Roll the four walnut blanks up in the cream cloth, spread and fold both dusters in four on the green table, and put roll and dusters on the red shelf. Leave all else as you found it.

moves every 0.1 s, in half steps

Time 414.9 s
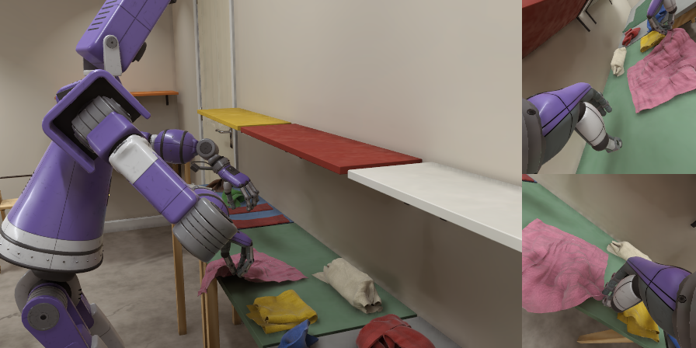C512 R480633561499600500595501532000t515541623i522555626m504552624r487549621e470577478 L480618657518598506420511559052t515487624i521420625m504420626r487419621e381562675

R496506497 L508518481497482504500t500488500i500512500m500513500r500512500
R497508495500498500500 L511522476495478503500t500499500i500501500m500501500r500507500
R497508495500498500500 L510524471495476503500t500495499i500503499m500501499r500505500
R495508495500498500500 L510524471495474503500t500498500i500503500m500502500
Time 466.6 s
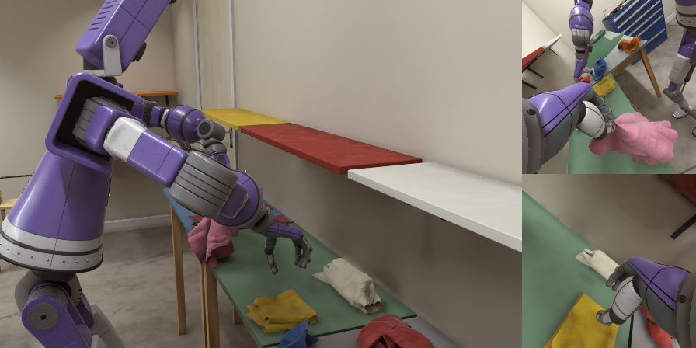C512 R512623544509599504589490544050t516514624i521579625m504580625r488580622e473551461 L466603617505600502468500595000t515459622i521445625m504445624r487449621e398540680

L496550499501500496500
L498548500501500494500
L500548502501500494500
L504546503503500493500
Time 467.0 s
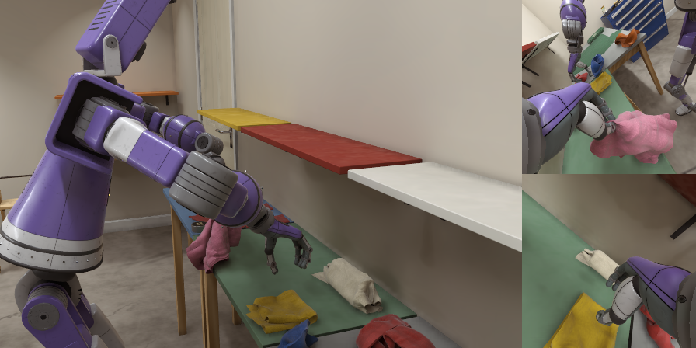C512 R512623544509599504589490544050t516514624i521579625m504580625r488580622e473551461 L466612617508600502468500595000t515459622i521445625m504445624r487449621e398543679

L509544506504500491500
L515544507502500490500
L521542508502500490500
L525538509504500491500
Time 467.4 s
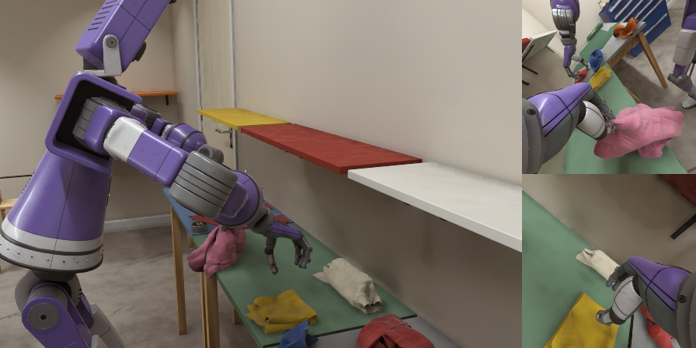C512 R512623544509599504589490544050t516514624i521579625m504580625r488580622e473551461 L470622619515599505468500595000t515459622i521445625m504445624r487449621e400547678

L528536511504500489500
L532534512504500489500
L534530513504500491500e522510492
L536526513504500491500
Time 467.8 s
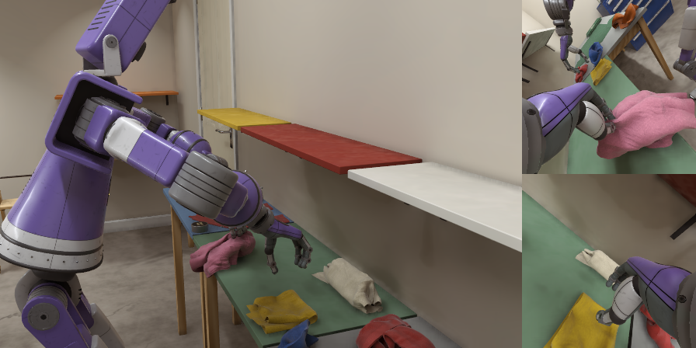C512 R512623544509599504589490544050t516514624i521579625m504580625r488580622e473551461 L477629622522597508468500595000t515459622i521445625m504445624r487449621e403551677

L540522514504500491500
L540522514501500492500
L542518516501500492500
L542518516501500494500
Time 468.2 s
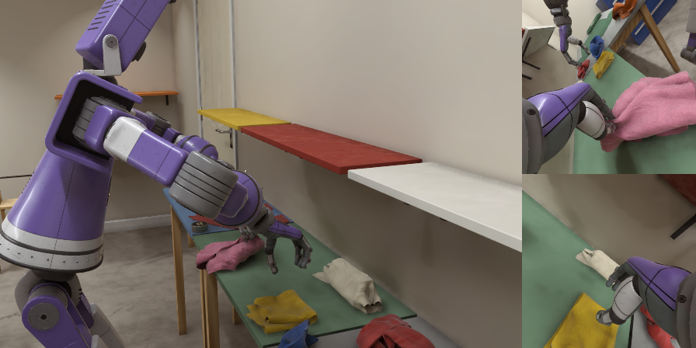C512 R512623544509599504589490544050t516514624i521579625m504580625r488580622e473551461 L485633625527596509469500595000t515459622i521445625m504445624r487449621e408554674

L544516516503500494500
L544514514503500494500
L546514515503500494500
L546512517501500496500
